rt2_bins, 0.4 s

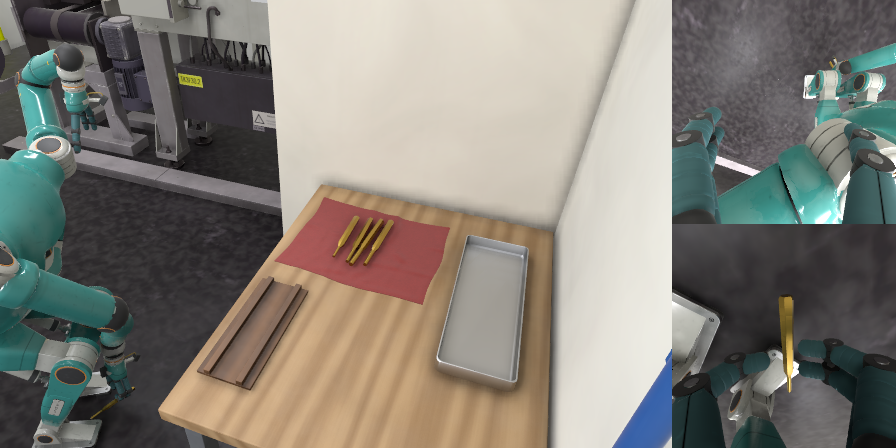R 178 -27 122, -14 -14 -98, 65 -76 1, 26, tips 0 -22 129, 12 21 131, -12 21 130. L 197 328 885, -11 -1 -99, 0 -100 1, 126, tips 0 75 145, 12 -74 147, -12 -74 147. Base. Camera 746 -1112 1583, 12 79 -60, 99 -14 1

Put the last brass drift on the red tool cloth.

0 128 127 112 128 128 127 202 128 128 128 128 128 128 128 128 128 128 128 128 128 128 128 0 128 128 128 128 128 128 128 128 128 128 128 128
